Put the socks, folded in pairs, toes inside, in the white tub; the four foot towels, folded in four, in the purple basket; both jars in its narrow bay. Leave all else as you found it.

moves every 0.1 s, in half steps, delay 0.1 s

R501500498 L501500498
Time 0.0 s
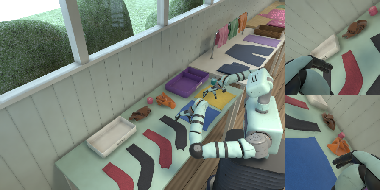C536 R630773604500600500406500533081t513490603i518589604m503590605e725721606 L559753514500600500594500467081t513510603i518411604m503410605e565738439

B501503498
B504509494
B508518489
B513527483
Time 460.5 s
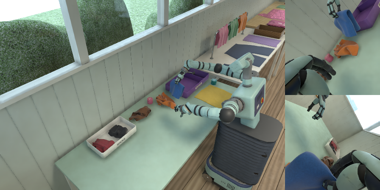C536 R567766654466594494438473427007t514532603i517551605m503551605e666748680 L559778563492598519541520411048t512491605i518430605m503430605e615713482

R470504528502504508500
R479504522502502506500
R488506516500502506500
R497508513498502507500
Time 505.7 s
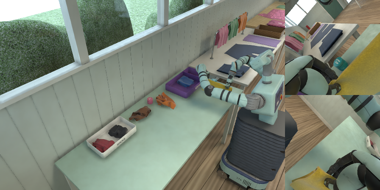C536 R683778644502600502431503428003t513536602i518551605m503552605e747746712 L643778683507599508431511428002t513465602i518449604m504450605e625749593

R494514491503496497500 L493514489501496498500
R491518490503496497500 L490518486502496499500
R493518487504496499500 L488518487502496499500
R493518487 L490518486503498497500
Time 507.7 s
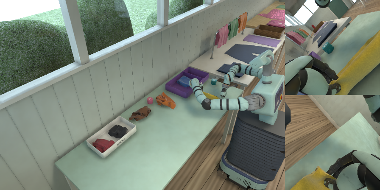C536 R668800627506600507435509425002t513536602i518551605m503552605e722762700 L626799663511598513436517425002t513464602i518449604m504450605e616765570

R486520479 L485520481
R487520481 L487520481
R487518483 L487518483
R489518482499498502500 L487516483
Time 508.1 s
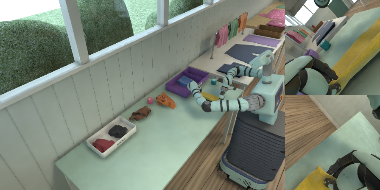C536 R664805622506600507435509425002t513536602i518551605m503552605e718765696 L622805658512598514436518426002t513464602i518449604m504450605e615767566

R490518484 L488516485
R490516484499500502500 L490516486
R492512486 L492514486
R496508491 L496508491
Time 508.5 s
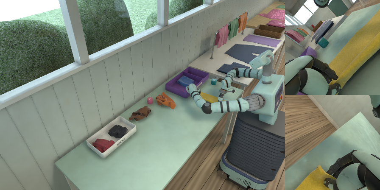C536 R661809619505600506435508424002t513536602i518551605m503551605e716769693 L619809655512598514436518426002t513464602i518449604m504450605e615769563

hold
hold
hold
R502502499498500501500 L500500500498500501500
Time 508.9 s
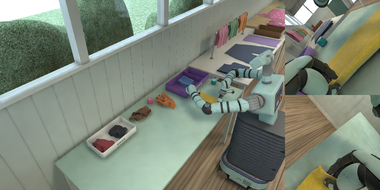C536 R660810618505600506435507424002t513536602i518551605m503552605e715769692 L618810654512598514436518426002t513464602i518449604m504450605e615770563

L499502498
R501504498t501506498i500493498m500496499 L499504498497500503500t501493498i499507498m500503499
R499504496t500496501i500499500m501500500 Lt500503501i500501500m500499500
R499502496499500502500t499489502i500503500m500503500 L499502498499500502500t500510502i500497501m500496501
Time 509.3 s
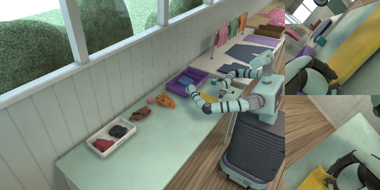C536 R660810617505600505435507424003t514536602i518551605m503552605e715770692 L618810654510599512435516425003t513465603i517449605m504450605e615769563

R499502496t499489502i500503500m500502500 L499502496499500502500
R499502496499500502500t499485501i500508500m500507500 L498500494497500503500t500514501i500492501m500492501
R496502493t500494500i500503500m500502500 L496500493t500505500i500498500m500498500
R496500491499500502500t500493500i500507500m500507500 L496502491499500502500t500507500i500494500m500495500
